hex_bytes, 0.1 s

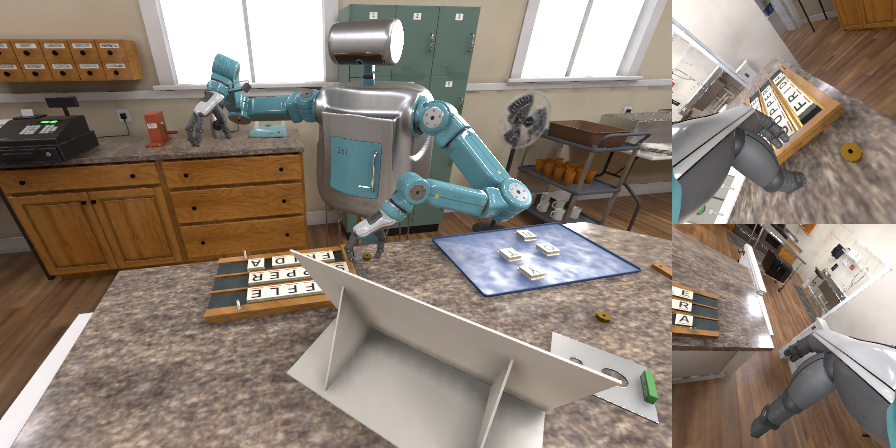R -390 228 983, 0 100 0, -58 0 -82, 96, tips 15 -12 123, 21 106 124, 4 106 125. L 79 480 701, -2 100 -1, 98 2 21, 51, tips 15 -14 124, 21 -80 125, 4 -80 125. Base. Camera 542, 0 48 88, 100 1 0

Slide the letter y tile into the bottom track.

8008008008008008000008008008008008008008008008007C98F480280080080075F800800800800800800800800800800800800
